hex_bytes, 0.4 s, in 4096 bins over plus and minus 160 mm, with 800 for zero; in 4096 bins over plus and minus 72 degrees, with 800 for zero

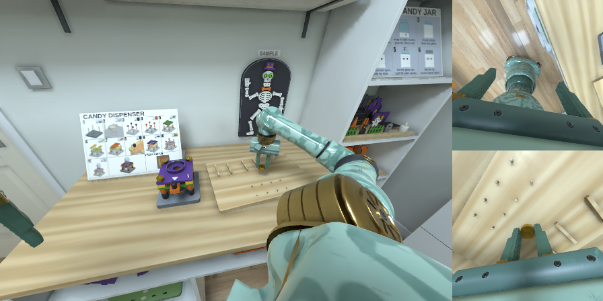R 155 396 518, 1 100 1, -95 1 31, 25. L -280 194 54, 0 100 0, 51 0 86, 110. Base. Head -60 32. Camera 479, 0 53 85, 100 0 0

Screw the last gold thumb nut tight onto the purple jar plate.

9DAB316FF7F4806643DB1800800800800800800000800800800800800
